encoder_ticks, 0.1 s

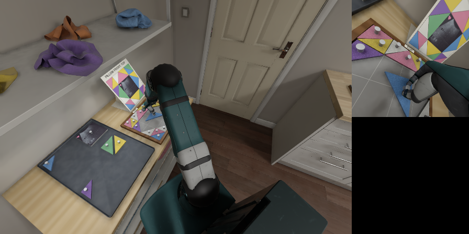R joints 11 45 95 16 -22, 638 -110 41, -22 -18 -96, 96 11 -24, 3, tips 16 33 124, 16 59 125, 7 44 72. Torso joints 641. Base. Camera 4 129 769, 54 -37 -76, -56 -83 0
2172,2563,3123,2226,1803,3,16,33,124,16,59,125,7,44,72,641,0,0,2048

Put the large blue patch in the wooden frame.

2173,2556,3123,2233,1805,0,16,39,124,17,54,125,7,44,70,641,0,0,2048
